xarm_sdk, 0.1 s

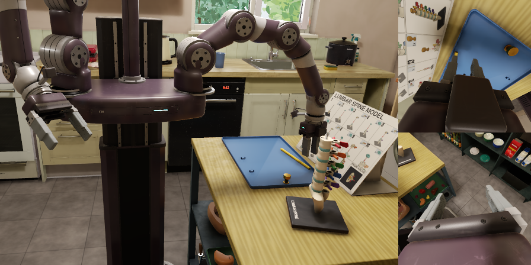R 298 -164 303, 58 53 -62, 74 -65 13, 94. L 26 664 95, 0 4 -100, 25 -97 -4, 34. Base. Camera 1101 -47 627, -90 23 -36, 22 97 4
right.set_servo_cartesian([297.7, -163.5, 303.4, 168.0, -50.6, 58.0])
right.set_gripper_position(850)
left.set_servo_cartesian([25.9, 663.9, 95.2, -177.6, -0.7, 14.2])
left.set_gripper_position(310)
base.move(0.0, 0.0, 0.0)

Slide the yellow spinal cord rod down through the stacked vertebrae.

right.set_servo_cartesian([297.7, -163.0, 303.4, 168.0, -50.6, 58.0])
left.set_servo_cartesian([8.6, 688.9, 72.2, -179.9, 0.1, 9.0])
base.move(-0.1, 0.0, 0.0)
